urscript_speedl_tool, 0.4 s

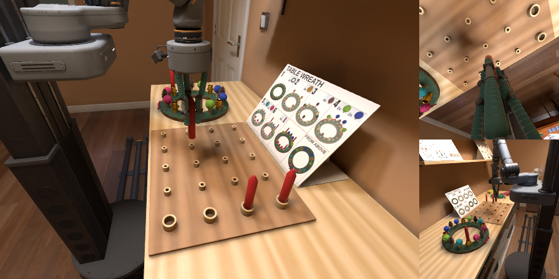R -44 268 497, 1 100 -1, 36 -1 -93, 22. Base. Camera 457, 2 56 83, 100 -3 0

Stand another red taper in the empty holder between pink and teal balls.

speedl(in_tool([0.020, -0.230, -0.025, 0.00, 0.00, 0.00]), a=5)
rq_move(220)
set_base([0.000, 0.000, 0.000])
